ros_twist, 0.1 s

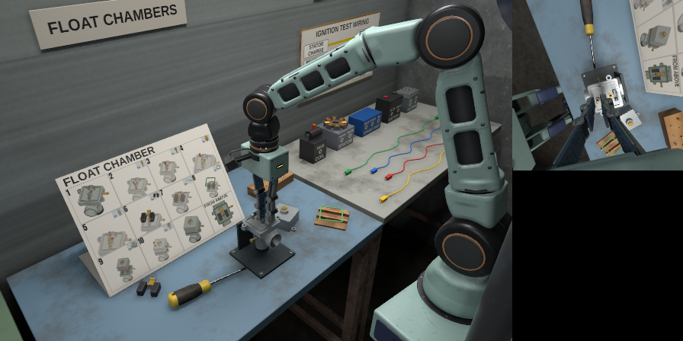R 414 194 146, -1 0 -100, 99 12 -1, 15. Base. Camera -198 622 719, 71 -47 -52, -56 -82 -3

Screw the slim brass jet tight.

twist: {linear: {x: 0.004, y: 0.010, z: -0.004}, angular: {x: 0.02, y: 0.05, z: 0.62}}
gripper: {position: 0.000}
cmd_vel: {linear: {x: 0.000, y: 0.000}, angular: {z: 0.00}}
